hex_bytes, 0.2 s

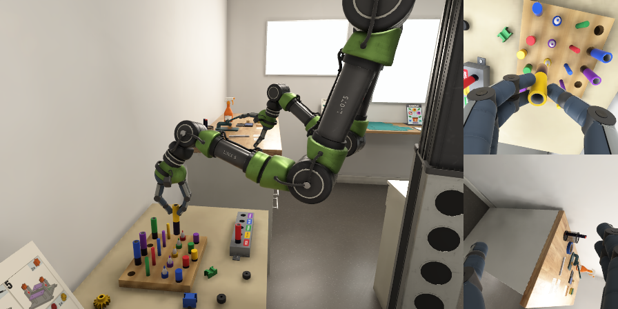R 84 273 1354, -62 54 56, -40 -84 37, 126, tips 0 -75 146, 12 74 147, -12 74 147. L -168 402 808, 6 100 0, -100 6 1, 12, tips 0 15 145, 12 -15 147, -12 -15 147. Base. Camera 594, 0 28 96, 100 0 0

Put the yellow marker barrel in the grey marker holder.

8008008008008008000008008008008008008008008008006B55FE82E7F680C85DEE5800800800800800800800800800800800800
